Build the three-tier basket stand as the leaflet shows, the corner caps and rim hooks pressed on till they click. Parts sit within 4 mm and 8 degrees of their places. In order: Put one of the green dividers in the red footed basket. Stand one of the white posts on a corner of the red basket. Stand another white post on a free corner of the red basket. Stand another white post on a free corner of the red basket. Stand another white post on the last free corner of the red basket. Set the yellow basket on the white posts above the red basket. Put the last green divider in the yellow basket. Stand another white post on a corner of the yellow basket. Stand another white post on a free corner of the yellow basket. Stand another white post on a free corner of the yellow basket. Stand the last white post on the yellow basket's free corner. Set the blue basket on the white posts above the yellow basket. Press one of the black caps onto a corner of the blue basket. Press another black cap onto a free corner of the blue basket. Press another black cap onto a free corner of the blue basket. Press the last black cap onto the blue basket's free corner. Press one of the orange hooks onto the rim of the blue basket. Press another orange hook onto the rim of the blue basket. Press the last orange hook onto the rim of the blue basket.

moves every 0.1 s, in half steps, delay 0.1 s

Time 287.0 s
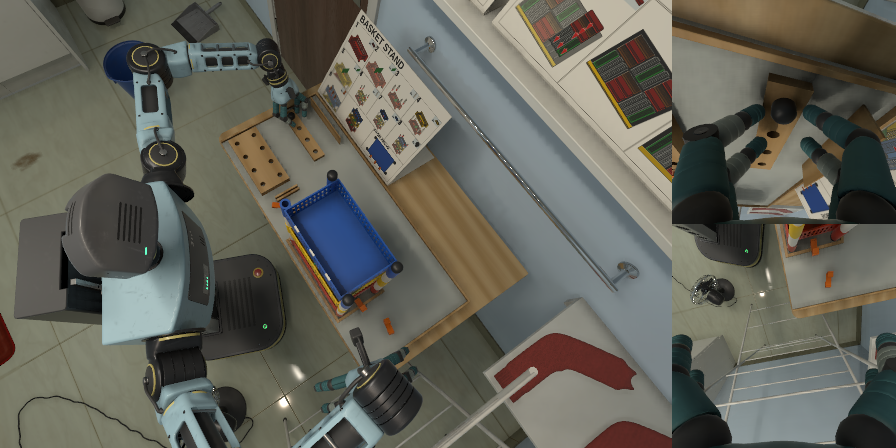C572 R519682236499600500593500536111t519414619i519586619m481587618r481414619e465663194 L474756427528593475567500574034t518525631i519475631m481475631r481525631e386696419

Lt500489497i500516496m500517495r500483495
Lt500480491i500530487m500530486r500470486
Lt500477489i500535482m500534482r500466482
Lt500476489
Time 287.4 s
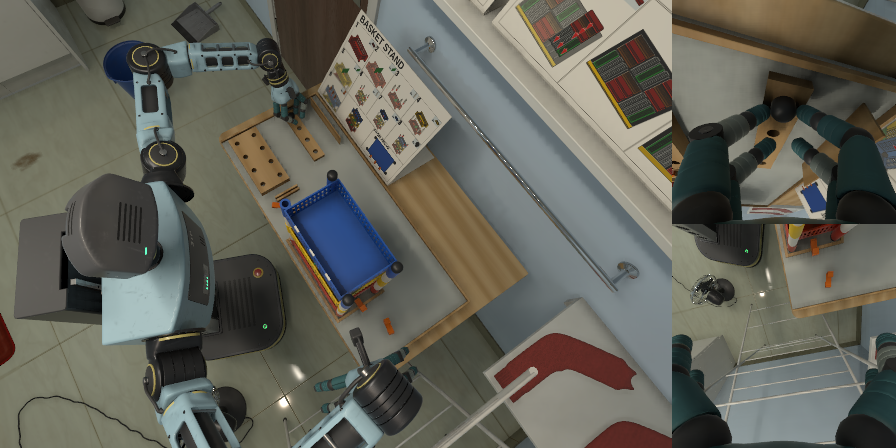C572 R519682236500600500593500536111t519414619i519586619m481587618r481414619e465663194 L474756427528593475567500574023t518519631i519480631m481484630r481516630e386696419

L499496499t500476488i500536480m500519488r500480488
L497482500m500519488
L499462496e496506501
L498434482t501477489i500533481m500521487r500479487
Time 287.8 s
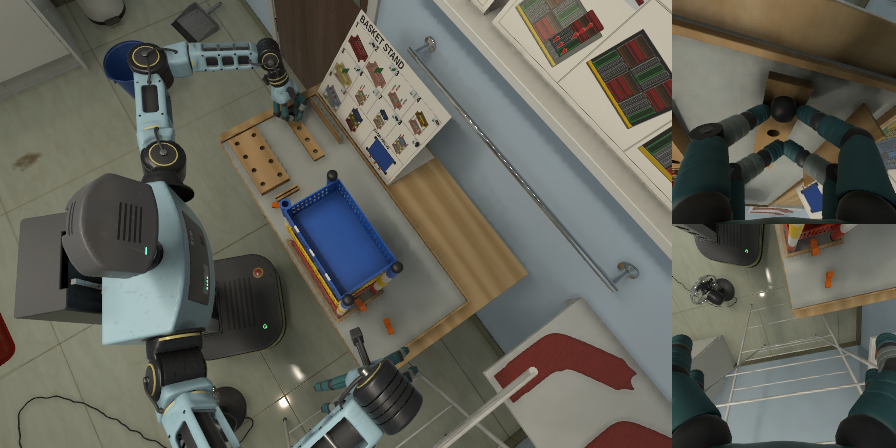C572 R519682236499600500593500536111t519414619i519586619m481587618r481414619e465663194 L474756427527593474567501574023t518519631i519480631m481495625r481505625e386696419

L501414462
L502400443
L503396428
L504396418
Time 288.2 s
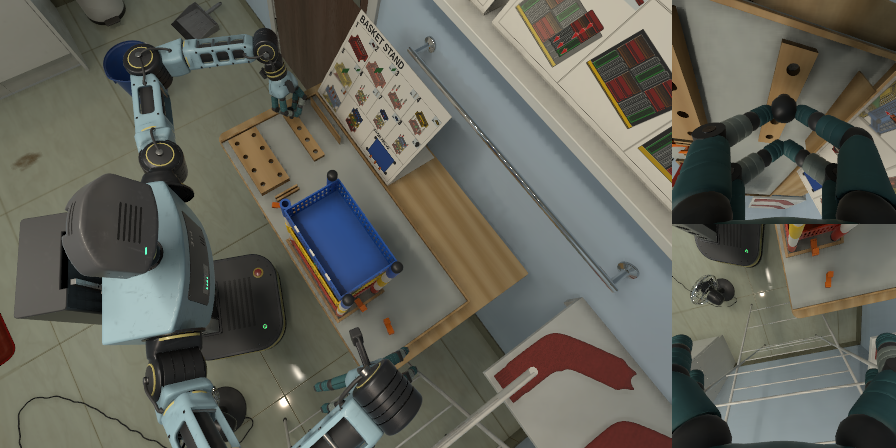C572 R519682236499600500593500536111t519414619i519586619m481587618r481414619e465663194 L474742422528593475567500574017t519516629i519484630m481495626r481505626e384696418

L504400412
L504402409
L504406407
L504408404
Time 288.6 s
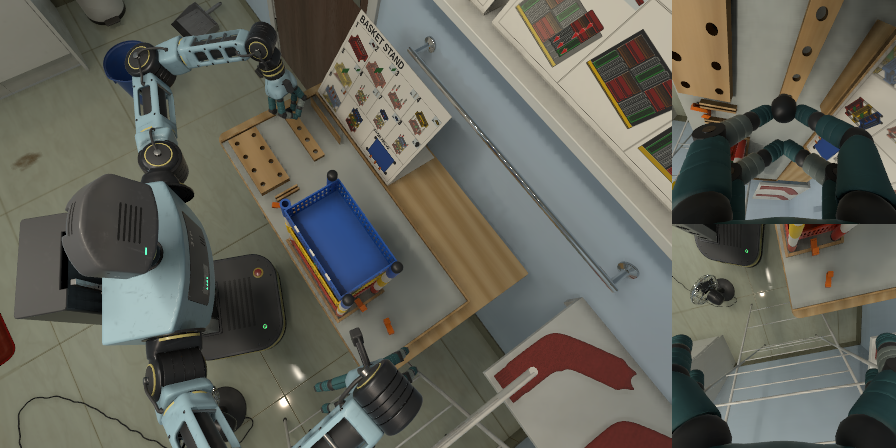C572 R519682236499600500593500536111t519414619i519586619m481587618r481414619e465663194 L475723407528593475567500574017t519516629i519484630m481495626r481505626e387696419

L504410401
L505412397
L505414394e586486503
L505416394e595478497
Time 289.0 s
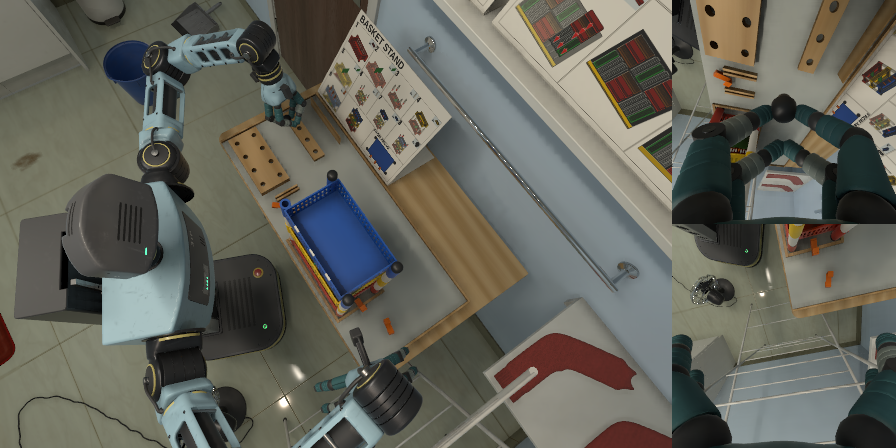C572 R519682236500600500593500536111t519414619i519586619m481587618r481414619e465663194 L476707389528593475567500574017t519516629i519484630m481495626r481505626e398695421

L505420391e599470490
L505424388e603460480
L505426388
L505430385
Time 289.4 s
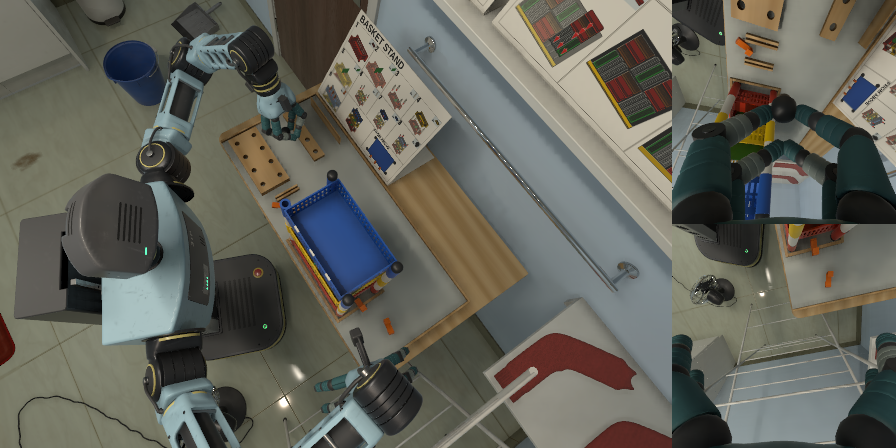C572 R519682236500600500593500536111t519414619i519586619m481587618r481414619e465663194 L477693370528593475567500574017t519516629i519483630m481495626r481505626e416690419

L505432383t499478490i501534481e588436452
L504436381499500499500i501534481e575428445
L505440380i501534480e561422440
L504446378i502534480e551420433
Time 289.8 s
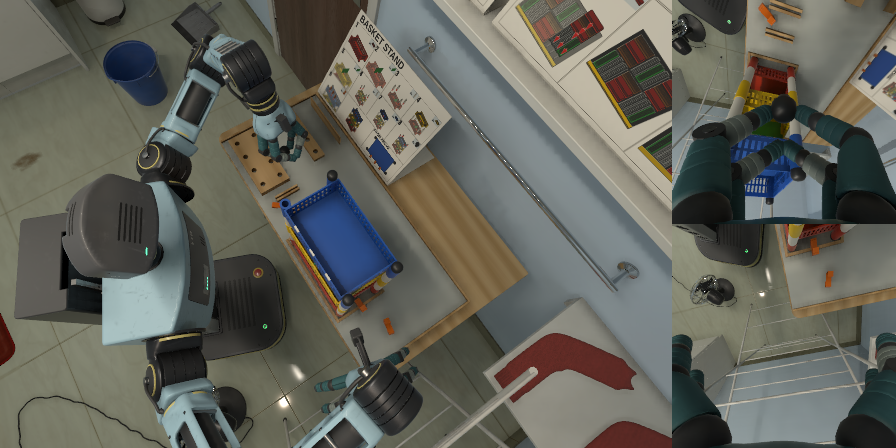C572 R519682236499600500593500536111t519414619i519586619m481587618r481414619e465663194 L479680350527593476567500574017t518516629i519483630m481495626r481505626e432679411

L505454377497500500500i502534480e548428427
L505464388i502534480
L504478404i502534480
L502498435i502534480
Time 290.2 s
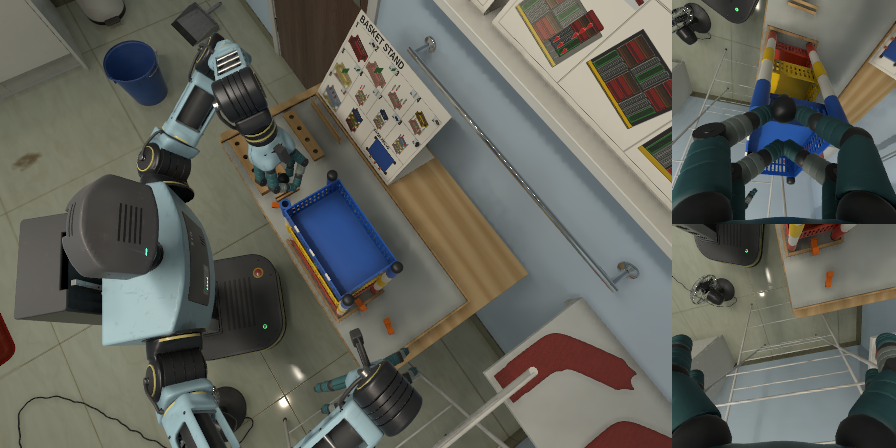C572 R519682236500600500593500536111t519414619i519586619m481587618r481414619e465663194 L480671328527593476567500574017t518516629i519483630m481495626r481505626e441666398

L499512463i502534480
L497514486i502534480
Lt500483493i502527486m500514492r500486492
L497500500t500489497i502519493m500506498r500494498
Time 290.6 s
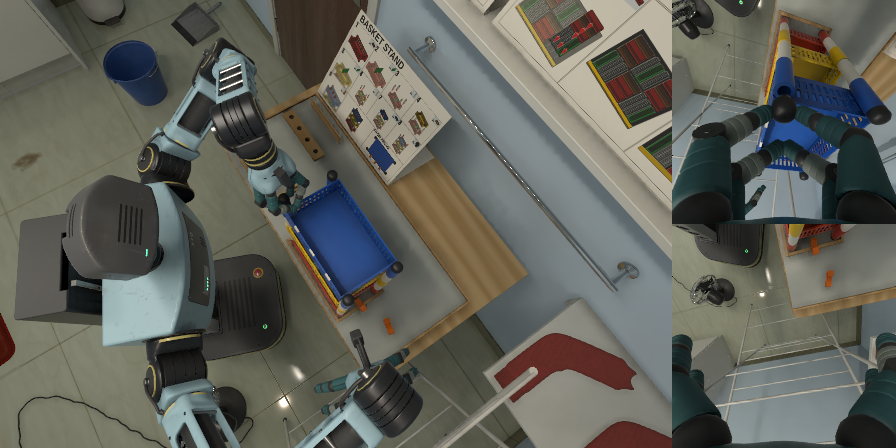C572 R519682235499600500593500536111t519414619i519586619m481587618r481414619e465663194 L480672319527593475567500574017t518516629i519483630m481495626r481505626e444663393

Lt500491498i502516494m500504499r500497499
Li502516494
Li502516494r500495498
Li502516494
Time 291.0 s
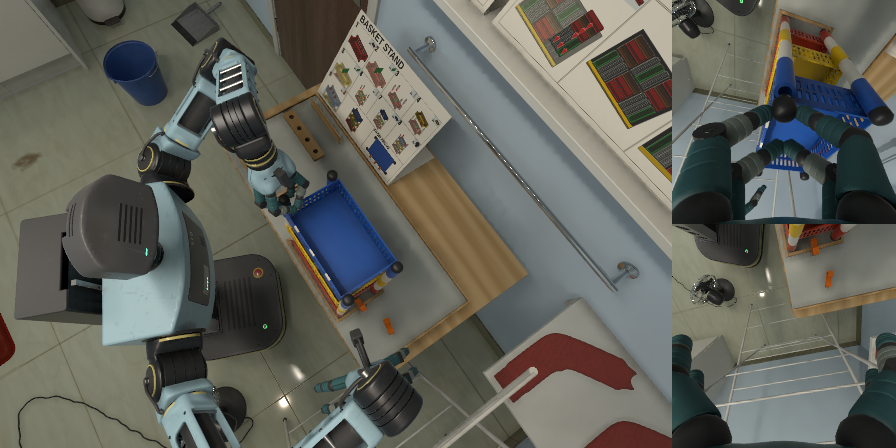C572 R519682235499600500593500536111t519414619i519586619m481587618r481414619e465663194 L480672319527593475567500574018t518517631i519483630m481494627r481506627e444663393

L497500503i502516494m500504498r500496498
L496500504i502515494
Li502515494
Li502515494r500497498
Lt500491497i502515495m500503499
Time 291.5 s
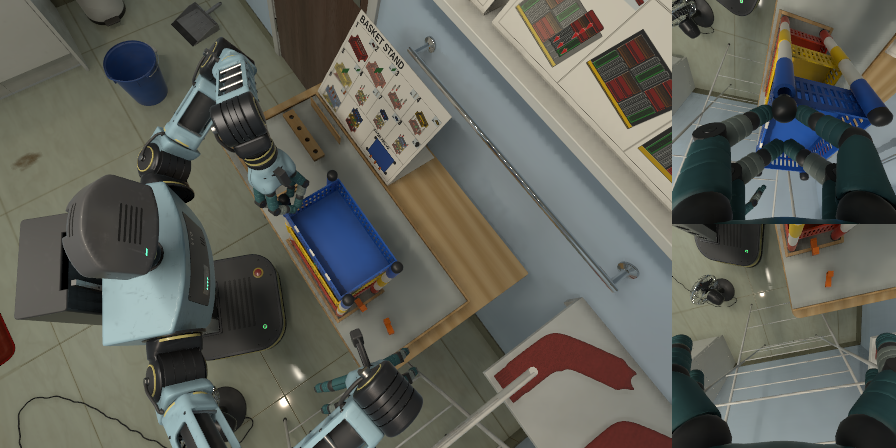C572 R519682236499600500593500536111t519414619i519586619m481587618r481414619e465663194 L480672319527593475567500574018t518517631i519483630m481494627r481506627e444664393

Li502515495
Li502515494
L499502501503500500500i502515494
L499504501506500503500i502515494
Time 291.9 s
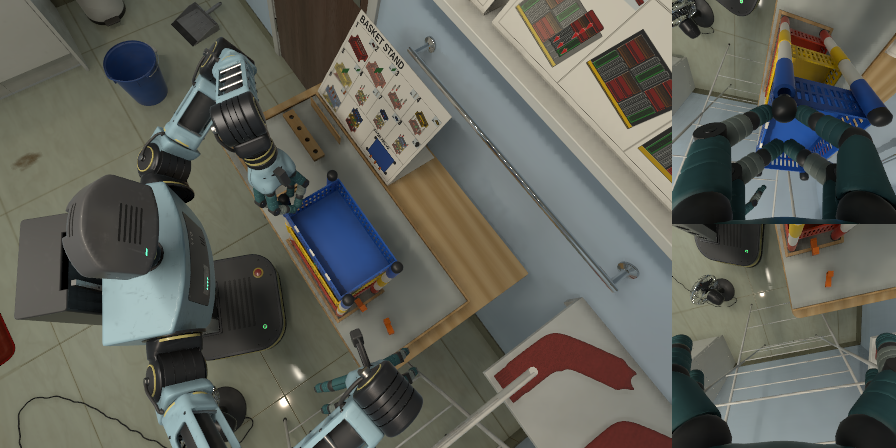C572 R519682236499600500593500536111t519414619i519586619m481587618r481414619e465663194 L480672320527593475567500574018t518517631i519483630m481493627r481507627e444664393

L499508499507500504500i502515494
L499510499i502515494
L497512500i502515494r500497499
L497514503i502515494
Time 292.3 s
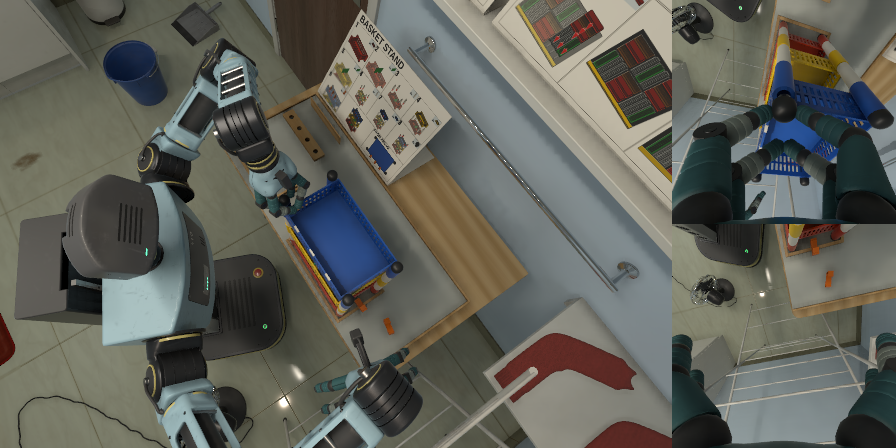C572 R519682235499600500593500536111t519414619i519586619m481587618r481414619e465663194 L481674319526594478567499574018t518517631i519483630m481493627r481507627e445663392

L497514503i502515494
L497514503i502515494
L497512500i502515494
L497512500i502515494
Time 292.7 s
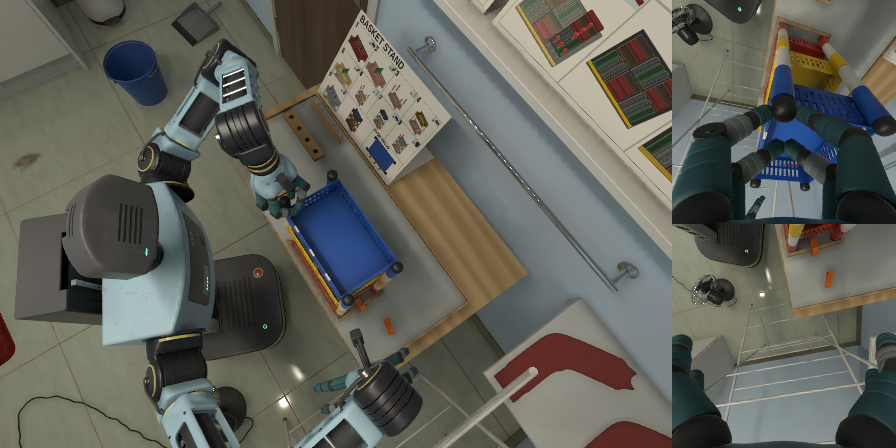C572 R519682236499600500593500536111t519414619i519586619m481587618r481414619e465663194 L481676320526594478567499574018t518517631i519483630m481494627r481507627e445664393

L497512500i502515494
L497516500t500490497i502516494m500505498r500495498
L499516501t500487495i502519492m500508496r500492496
L499496501t500485494i502522490m500511494r500488494
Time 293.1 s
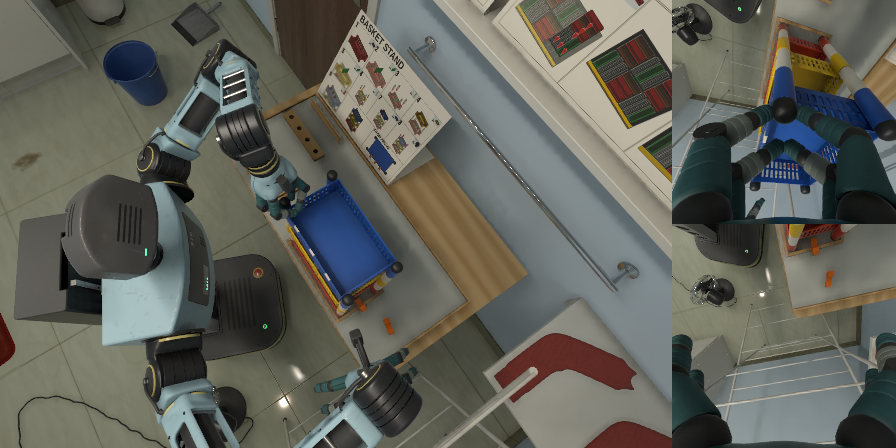C572 R519682235500600500593500536111t519414619i519586619m481587618r481414619e465663194 L480678319526594478567499574018t518517631i519484630m481494627r481507627e445665394

Li502522490
Li502522489
Li502522489
Li502522489
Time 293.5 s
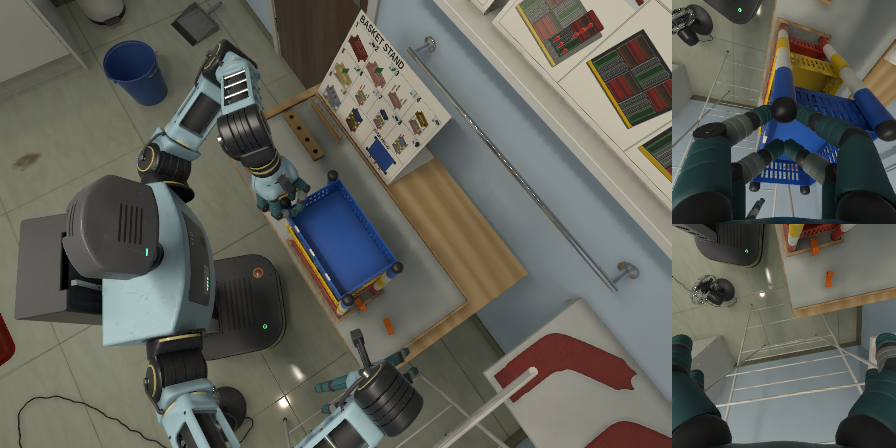C572 R519682236499600500593500536111t519414619i519586619m481587618r481414619e465663194 L481678319525594478567499574017t518517630i519484630m481494627r481506627e445665393

Li502522489
Lt501491497i502514495m500503499r500497499
Lt500492498i502512496m500502499
Lt500497499i501505498m500501499r500499499
Lt499500500i500500499m500500499r500500499
Lt500502500i500498500m500498500r500502500
Lt500504500i500496500m500496500r500504500
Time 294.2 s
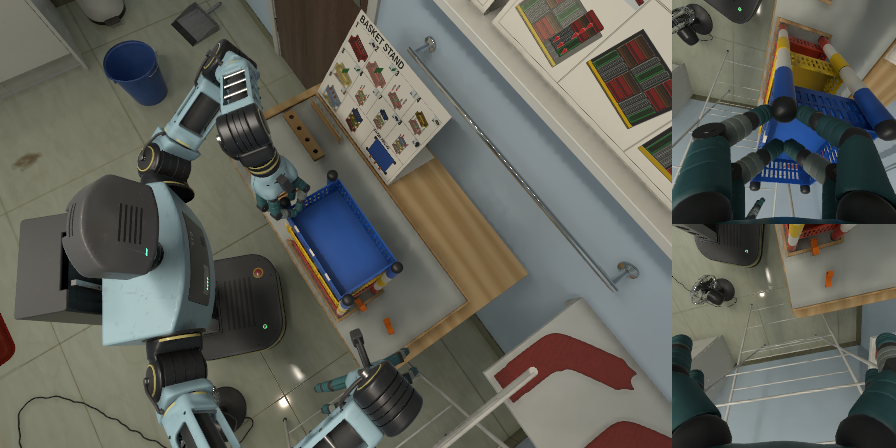C572 R519682236499600500593500536111t519414619i519586619m481587618r481414619e465663194 L480678319526594478567499574021t518518631i519482630m481493627r481507627e445665394

Lt500507500i500493500m500488502r500512502
Lt501506500i500493501m500487503r500513503
Lt501503500i500497501m500488503r500512503
Lm500492502r500508502
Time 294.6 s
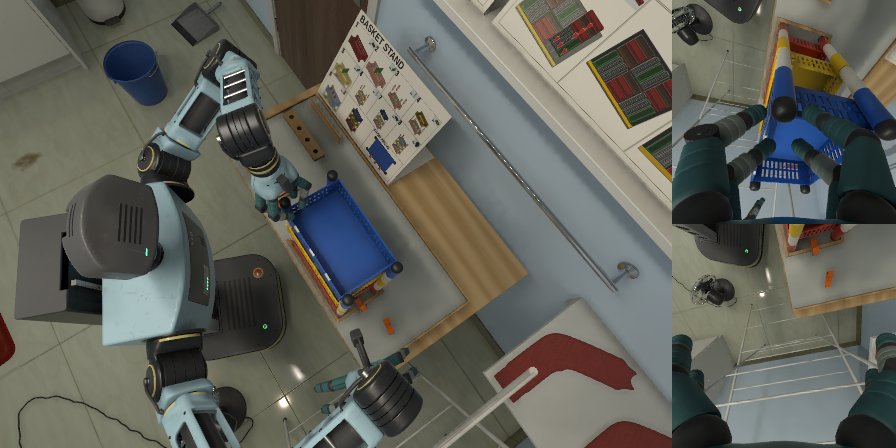C572 R519682235499600500593500536111t519414619i519586619m481587618r481414619e465663194 L480677319526594478567499574033t518525631i519476631m481482629r481517629e445665393

L499486501r500505501
L497468503t500503500i500497500m500493501r500507501
L489462517500502500500t500510500i500490500m500488501r500512501
L479470536500506500500e476496519
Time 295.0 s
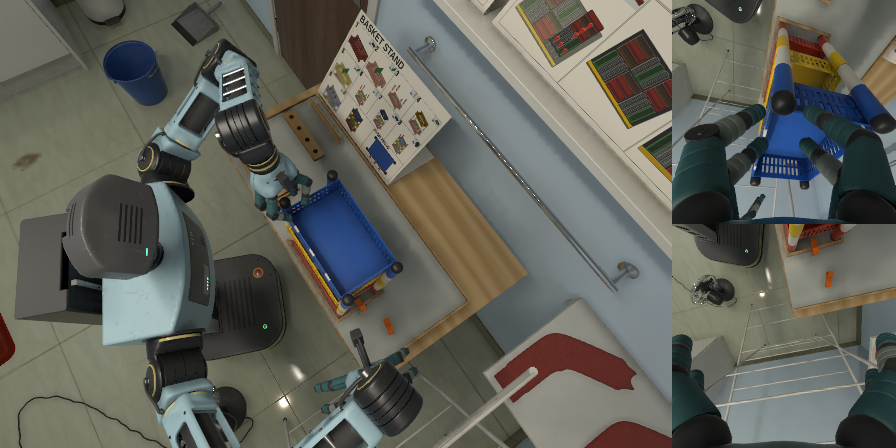C572 R519682236499600500593500536111t519414619i519586619m481587618r481414619e465663194 L480674320525594478567499574036t519526631i519474631m481475631r481525631e445664393

L466492567499516501500e454512550
L455518593499524504500e442536575
L452552601497530506500
L456582591496534507500
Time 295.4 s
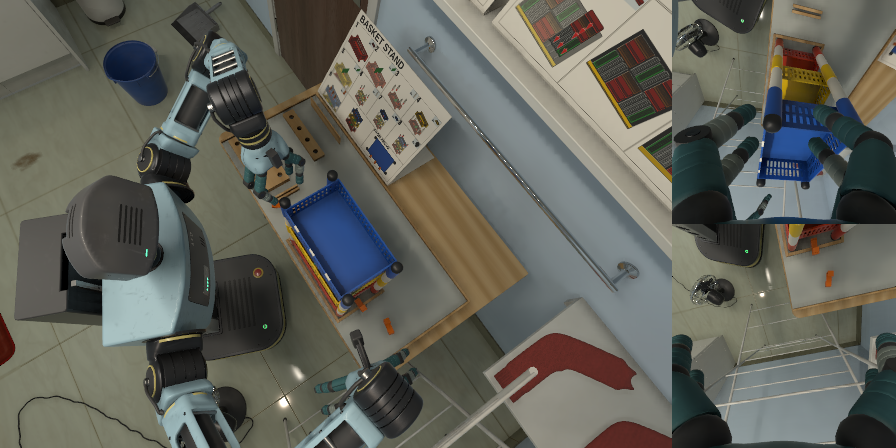C572 R519682235499600500593500536111t519414619i519586619m481587618r481414619e465663194 L475674332522594475574501567052t519535631i519466631m481466631r481534631e438666400

L463606570496536507500
L471620550496538507500
L477626536494540506500
L481630526493542504500
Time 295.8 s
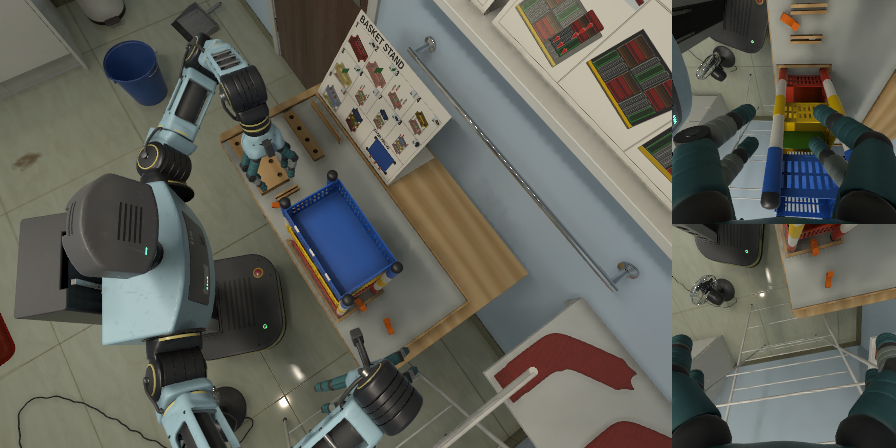C572 R519682236499600500593500536111t519414619i519586619m481587618r481414619e465663194 L469690343514594468586505551053t519535631i519466631m481466631r481534631e427681414

L483632520492542503500
L486632514492540503500
L489632512490536502500
L490632507489534500500
